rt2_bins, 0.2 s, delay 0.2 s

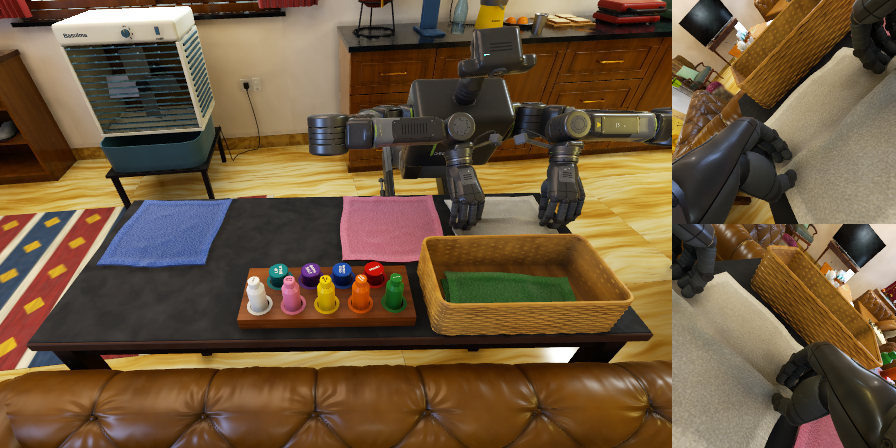R 494 -60 16, 1 0 -100, 99 17 1, 15, tips 15 34 123, 21 62 125, 4 65 125, -13 63 122, -28 65 109. L 494 140 16, 1 0 -100, -98 17 -1, 16, tips 15 -33 123, 21 -61 124, 4 -66 125, -13 -63 122, -27 -65 110. Base. Camera 1173 -376 572, -77 -1 -64, 1 100 -2

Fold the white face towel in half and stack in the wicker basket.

0 128 128 128 128 128 128 221 129 135 127 128 126 127 128 128 128 128 124 128 128 124 128 128 128 128 128 128 128 217 129 123 127 128 131 127 128 127 128 128 132 128 128 132 128 128 128 128
